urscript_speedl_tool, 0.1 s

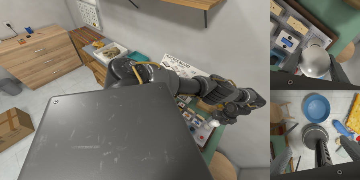R 325 280 -424, -1 100 0, -50 0 -87, 110. L 543 697 257, 0 100 0, 93 0 -36, 58. Base. Head 80 52. Camera 823, 0 79 61, 100 0 0

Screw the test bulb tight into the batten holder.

speedl(in_tool([0.000, 0.000, 0.000, 0.00, 0.00, 0.00]), a=5) # right
rq_move(0) # right
speedl(in_tool([0.000, 0.000, 0.000, -0.01, 0.00, 2.08]), a=5) # left
rq_move(127) # left
set_base([0.000, 0.000, 0.00])
set_head([0.00, 0.00])
